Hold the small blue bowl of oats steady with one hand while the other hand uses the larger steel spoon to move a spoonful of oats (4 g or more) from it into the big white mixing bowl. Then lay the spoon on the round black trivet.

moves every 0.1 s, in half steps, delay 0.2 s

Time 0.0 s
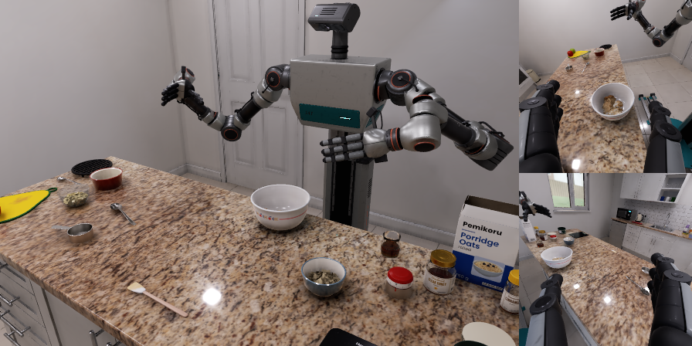C524 R420594636511521403403482485126t500425645i523574647m500574647r477574647e462648710 L554605511419533548556525579126t500576645i523426647m500426647r477426647e670614526

hold
B500499504
B500495514
B500489528
B500484541
B499479553
B498476562
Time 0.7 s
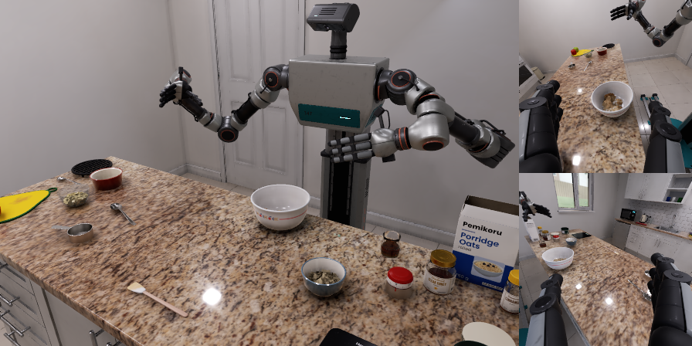C524 R419594625519521404404482477126t500425645i523574647m500574647r477574647e455648702 L562605511415533542550525583126t500576645i523426647m500426647r477426647e676614535

B497473568
B495472572
B493472573
B492474571
B492476566
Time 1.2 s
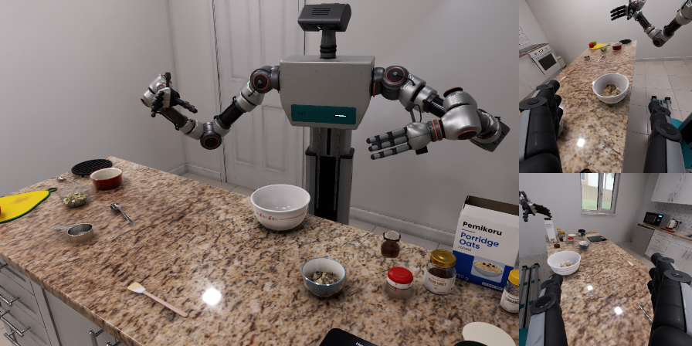C524 R420594593543521412414482453126t500425645i523574647m500574647r477574647e435648677 L588605520407533518527525593126t500576645i523426647m500426647r477426647e692614573

B492479558
B492483548
B493488537
B495493524
B498497511
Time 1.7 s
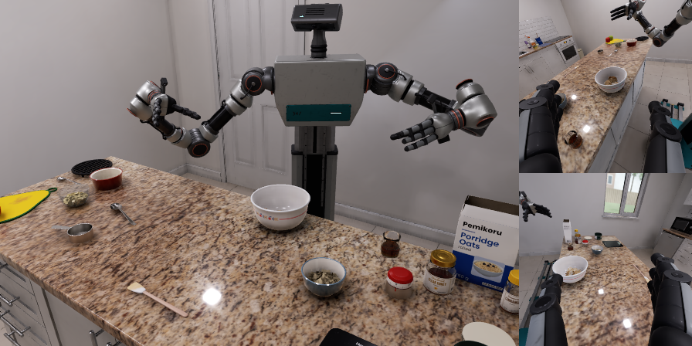C524 R429594571561521423425482436126t500425645i523574647m500574647r477574647e426648655 L608605534406533498507525597126t500576645i523426647m500426647r477426647e699614607

hold
hold
hold
hold
hold
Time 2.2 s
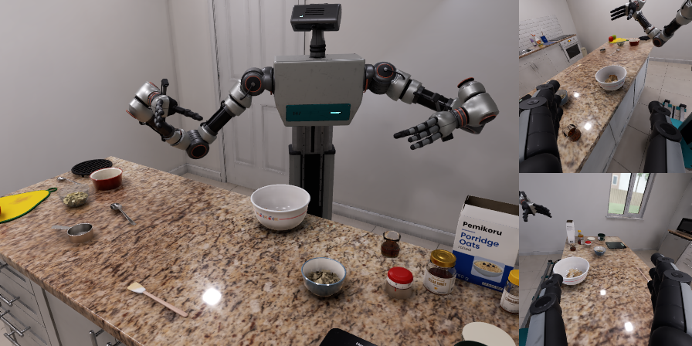C524 R430594568562521424426482435126t500425645i523574647m500574647r477574647e425648653 L610606535406533497505525597126t500576645i523426647m500426647r477426647e699614610

hold
hold
hold
Ri500504498r500504498
Ri500513494r500513494
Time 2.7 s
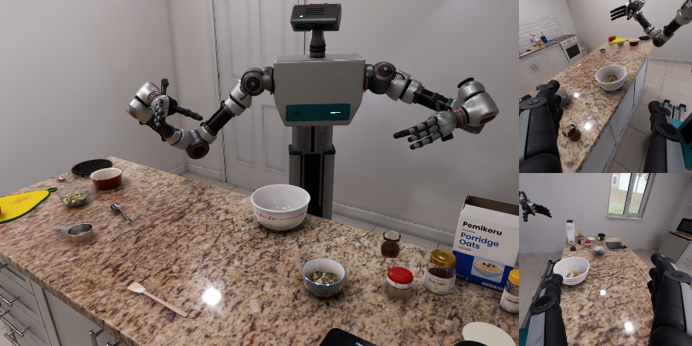C524 R430594569562521424426482435126t500425645i523574647m500574647r477574647e425648653 L610605535406533497505525597126t500576645i523426647m500426647r477426647e699614610

Ri500518490r500518490
Ri500524485r500524485
Ri500516489r500516489
Ri500511491r500511491
hold
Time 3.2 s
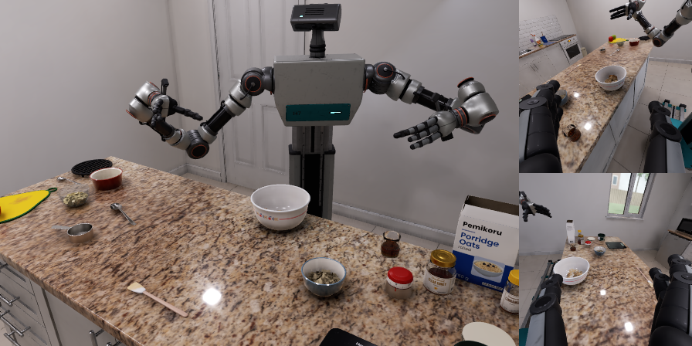C524 R430594569562521424426482435126t500425645i523596635m500574647r477596635e425648653 L610605535406533497505525597126t500576645i523426647m500426647r477426647e699614610

hold
R487520494507504509500t500502500m500498500
R474542485517506518500t500508500i500501500m500492500r500501500
R463560481524510525500t500512500m500488500
R454570476528512530500t500511500m500489500
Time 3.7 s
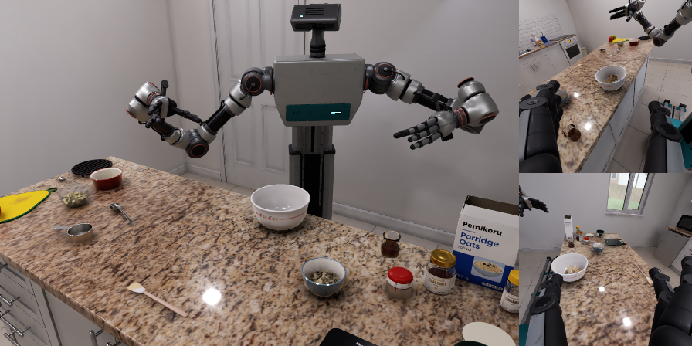C524 R427599567559529424426481435126t500427645i523603628m500570647r477603628e423646655 L610605535406533497505525597126t500576645i523426647m500426647r477426647e699614610

R450574475531512534500t500509499m500490499
R450574473531514534500t500507499m500489499
R448574473531514534500t500506500m500489500
R446574473533514536500t500506500m500488499
R446572473533514536500t500507500m500487495
